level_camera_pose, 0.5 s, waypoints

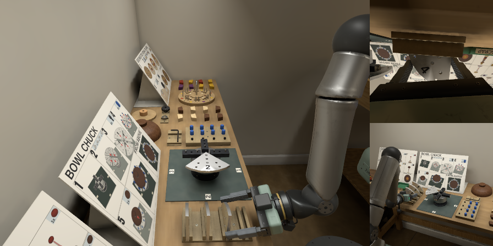R 99 510 399, -95 31 4, 0 16 -99, 86. Base. Camera 556, -1 50 87, 100 2 0
R525628350405531504500516401086 B500500500

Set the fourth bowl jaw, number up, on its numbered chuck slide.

R524617351407537503512538408072
